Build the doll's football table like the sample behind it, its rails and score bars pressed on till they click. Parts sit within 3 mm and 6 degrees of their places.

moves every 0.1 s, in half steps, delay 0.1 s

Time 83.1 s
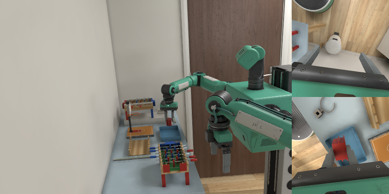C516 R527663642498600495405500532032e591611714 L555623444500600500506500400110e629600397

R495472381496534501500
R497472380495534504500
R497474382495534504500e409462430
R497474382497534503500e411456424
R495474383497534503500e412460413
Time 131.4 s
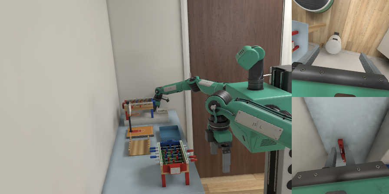C516 R500696781464592515508519402022e587620713 L555623444500600500506500400110e629600397

hold
hold
hold
R501498498500500500478
hold
hold
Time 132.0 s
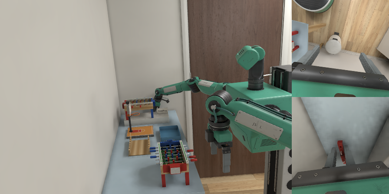C516 R500697781464592515508519402021e587621712 L555623444500600500506500400110e629600397

hold
R504490499
R510478497
R524456495
R542432494
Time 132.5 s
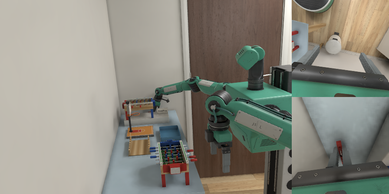C516 R501695781464592515508519402011e589620713 L555623444500600500506500400110e629600397

R552412493
R556400492
R548388492
R534374494
R518364491499498498500
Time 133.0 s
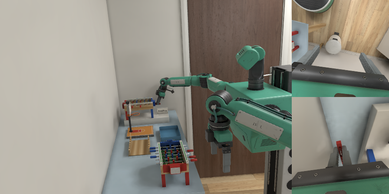C516 R513672780464592515508519402011e610617719 L555623444500600500506500400110e629600397

R508366483499494498500
R499382459500488500500
R496408428500478500500
R495438397498466499500
R494464371496458499500
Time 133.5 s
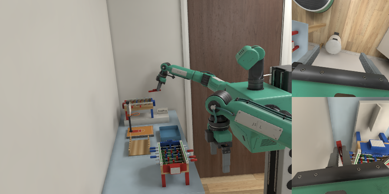C516 R515640771463592512517519403011e613616719 L555623444500600500506500400110e629600397

R493482352496452499500
R496494341496448499500
R498498340495448497500e511514501 Le498496501
R500504340495448497500
R500504342495448497500
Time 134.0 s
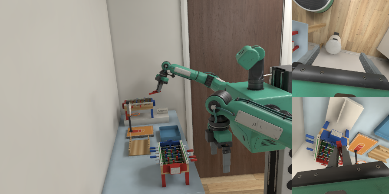C516 R514636733463593494556517419011e619620720 L555623444500600500506500400110e629600397

R502510341497448497500
R500512340497446497500
R498514342497448497500
R497516345497448497500
R496518343496448495500
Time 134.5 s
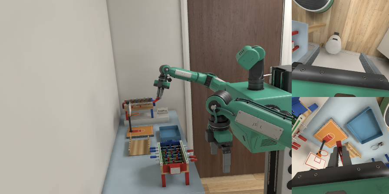C516 R513638692473593477587514452011e616618720 L555623444500600500506500400110e629600397

R497520347496448495500e436460487
R497520345497448497500e429452483
R499518344497448497500
R499518346499448496500
R501516346499448496500
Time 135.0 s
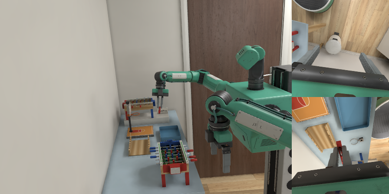C516 R513643651489594467599510497011e598607716 L555623444500600500506500400110e629600397

R504514347499450496500e390450444
R504512349499450496500e387452433
R504510349499450496500e383460419
R504510349499448496500e381468405
R502510349499450496500e384474394
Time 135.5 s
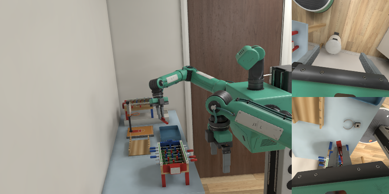C516 R513647611508594468590507543011e569595700 L555623444500600500506500400110e629600397

R504512349501450496500
R504512353501450498500
R504510353499450498500
R502510356499450498500
R502510356502450499500
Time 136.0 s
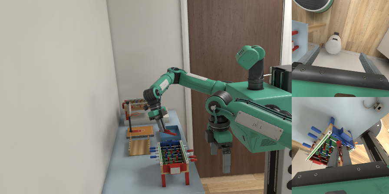C516 R514650571525594477560503580011e541591668 L555623444500600500506500400110e629600397

R504512355502450499500e444508333
R503512360502452499500e460512333
R501514366502454499500e475518334
R499520382502458499500
R500530406500466500500
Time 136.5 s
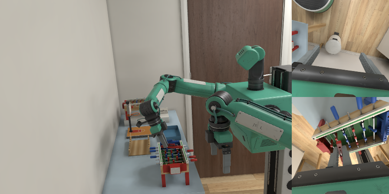C516 R514654532534594493518500598011e528594624 L555623444500600500506500400110e629600397

R499532438499478502500
R499528469501490502500
R501518489500496500500
hold
hold
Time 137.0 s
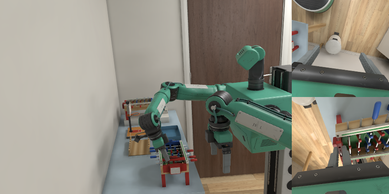C516 R514661517535594501499500600011e527599604 L555623444500600500506500400110e629599397

hold
R501502504
R501506504
R503508503
R502506501
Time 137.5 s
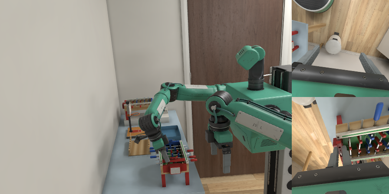C516 R514662517535594501499500600011e527600604 L555623444500600500506500400110e629599397

R502502501
hold
R503498503
hold
hold
hold
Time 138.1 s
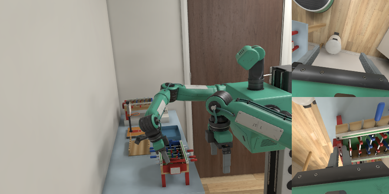C516 R514663517535594501499500600011e527601604 L555623444500600500506500400110e629599397

hold
R502502501
R502506501
R503508503
R501508504
R501510504
R501510502
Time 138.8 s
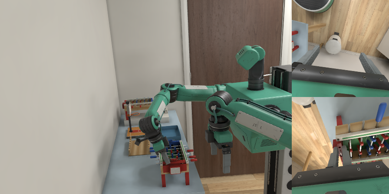C516 R514665517535594500499500600011e527601604 L555623444500600500506500400110e629599397

R501498502
hold
hold
hold
hold
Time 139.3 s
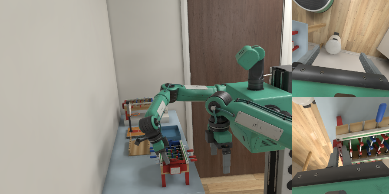C516 R514665517535594501499500600011e527601604 L555623444500600500506500400110e629599397

hold
hold
R503498503
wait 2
R501500504
R501504504
R502510501
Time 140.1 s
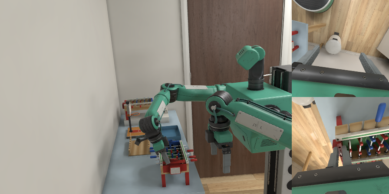C516 R514665517535594500499500600011e527601605 L555623444500600500506500400110e629599397

R502512501
R501498502
hold
hold
R503498503
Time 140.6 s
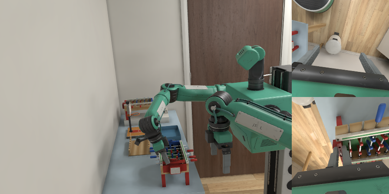C516 R514665517535594501499500600011e527601604 L555624444500600500506500400110e629599397

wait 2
R502498501
R504498501
R506496500
R504498501
R502500501
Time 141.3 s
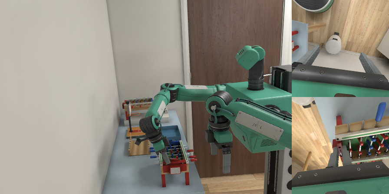C516 R515664517535594501499500600011e527601605 L555623444500600500506500400110e629599397

R502506501
R503508503
R502510501
hold
hold
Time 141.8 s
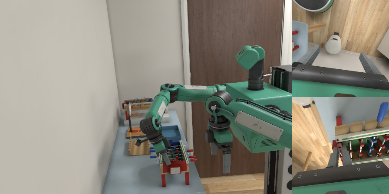C516 R515666517535594501499500600011e527602605 L555623444500600500506500400110e629599397

R502502501500500500513
hold
hold
R501498504
hold
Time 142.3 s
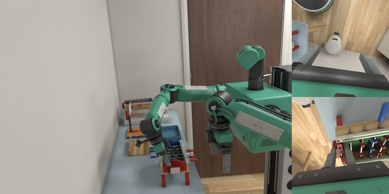C516 R515667517535594501499499600024e527603604 L555623444500600500506500400110e629599397

R501488502
R502472501
R505456503499492502500
R506446505499480504500
R507454504498464509500
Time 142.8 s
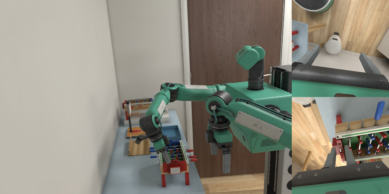C516 R515662517534594501497500600024e527600605 L555623444500600500506500400110e629599397

R509474504498448513500
R510490505496438514500
R512496505495434512500
R512498505493432512500
R513498502489432513500
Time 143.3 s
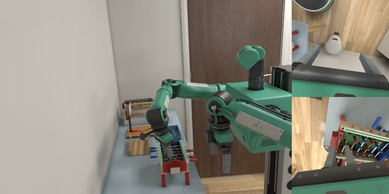C516 R517655518521597512451500587024e529595602 L555623444500600500506500400110e629599397

R513498501489432512500
R511500501488432510500
R513500501486432508500
R515500500485432504500
R514504498487438504500
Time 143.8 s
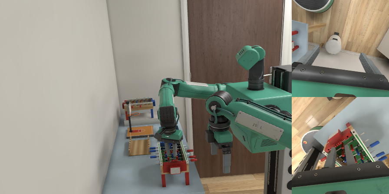C516 R520656517504600508408500540024e528594606 L555623444500600500506500400110e629599397

R510512499490450503500
R508518500492464500500
R506520500496482499500
R502512501498494501500
R503504503
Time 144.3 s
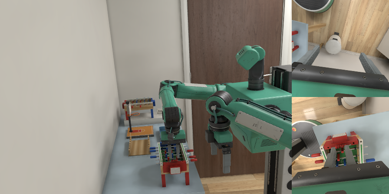C516 R522659517500600500400500500024e527598610 L555623444500600500506500400110e629599397

R503500503
hold
R501498502500500500540
R501498502500500500540
R502498501500500500532
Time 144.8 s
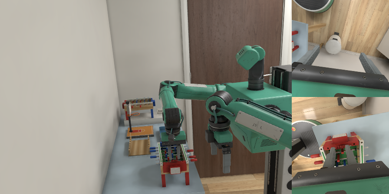C516 R522660517500600500400500500038e527599610 L555623444500600500506500400110e629599397

hold
hold
R501502504
R501510504
R501516502
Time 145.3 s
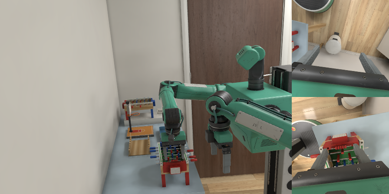C516 R522661517500600500400500500070e527599610 L555623444500600500506500400110e629599397

R501516502
R502510501
Re501498496
hold
R501498502
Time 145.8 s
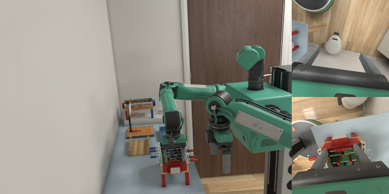C516 R522664517500600500400500500070e526600610 L555623444500600500506500400110e629599397

hold
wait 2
R502504501
R502508501
R501510502
R502498501
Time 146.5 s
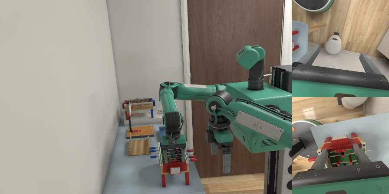C516 R522665517500600500400500500070e526600610 L555623444500600500506500400110e629599397

R501498502
hold
hold
hold
hold
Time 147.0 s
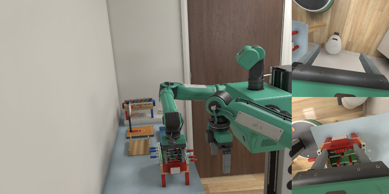C516 R522665517500600500400500500070e526600610 L555623444500600500506500400110e629599397

hold
R503506503
R503512503
R501518504
R501522504
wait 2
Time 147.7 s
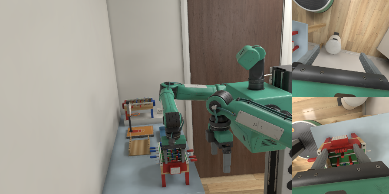C516 R522665517500600500400500499070e526601610 L556623444500600500506500400110e629599397

R501514504
R501508504
R501502504
R501500504
hold
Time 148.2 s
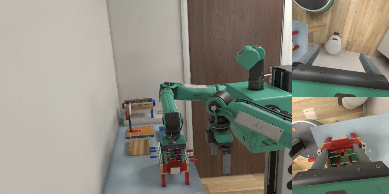C516 R522665517500600500400500499070e526601610 L555623444500600500506500400110e629599397

hold
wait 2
R501496504
R501484504
R503464503
R503438510
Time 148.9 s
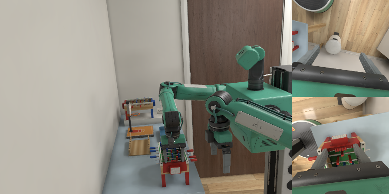C516 R522663517500600500400500500070e526600610 L555623444500600500506500400110e629599397

R503416518
R501408527
R503412532
R502434529
R501456518
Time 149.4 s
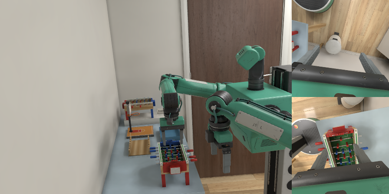C516 R522642523500600500400500500070e528590616 L555623444500600500506500400110e629599397

R503478510
hold
hold
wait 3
R501500504
hold
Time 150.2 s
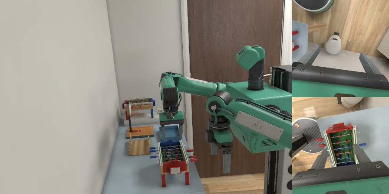C516 R522638524500600500400500500070e529587618 L555623444500600500506500400110e629599397

hold
hold
R503502512500488500460
R502508522500476500460
R501516541500458500460
R501522556500442500473
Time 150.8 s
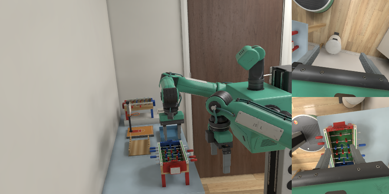C516 R522639526500600500400500491043e529588620 L555623444500600500506500400110e629600397

R501526562500432500500
R500526565500430500500
R502526566500428500500e501528562
R502526566500426500500e505526561
R502528566502426499500
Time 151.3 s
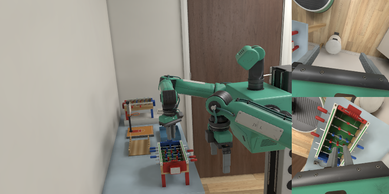C516 R522646542500600500424499435016e528596636 L555623444500600500506500400110e629600397

R500528566502428499500
R500528566502428499500
R502530564500432500500
R502536551500444500500
R502540537502458499500
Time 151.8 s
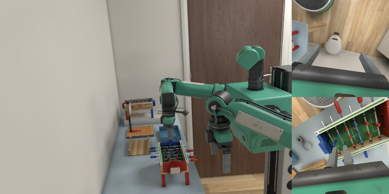C516 R522654559500600500481500402016e531604653 L555623444500600500506500400110e629600397

R502536520502476499500
R500526508
R501514504
R502504501500500500500
R502498501
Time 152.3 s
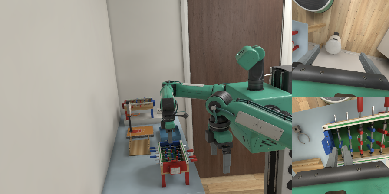C516 R521662564500600500501500400016e532610657 L555623444500600500506500400110e629600397

hold
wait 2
R501506502
R499512502
R499518502
R501522502e499504498
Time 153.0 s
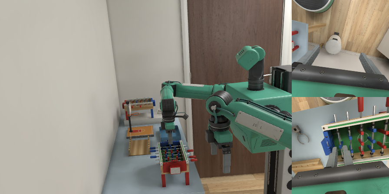C516 R521664564500600500501500400016e532611657 L555623444500600500506500400110e629600397

R501520502e499504496
R500514500
R502508501
hold
hold
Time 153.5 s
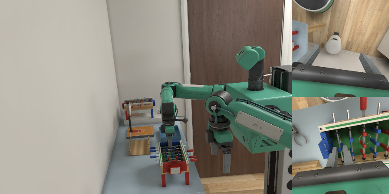C516 R521669564500600500501500400016e532612657 L555623444500600500506500400110e629600397

hold
R501498502500500500491
hold
hold
R502498501
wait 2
R502498501498500501509
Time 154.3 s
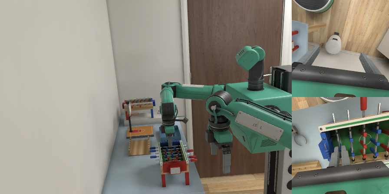C516 R521669564500600500501500400007e532612657 L555623444500600500506500400110e629600397

hold
hold
hold
R501490502
R501474502
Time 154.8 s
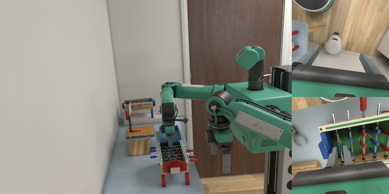C516 R521668564500600500501500400016e532612657 L555623444500600500506500400110e629600397

R501450498
R503422489
R504408476
R502408464
R502424462
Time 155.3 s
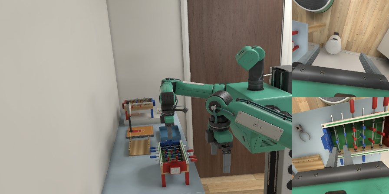C516 R521651560500600500501500400016e532605654 L555623444500600500506500400110e629600397

R501446468
R501470483
hold
hold
hold
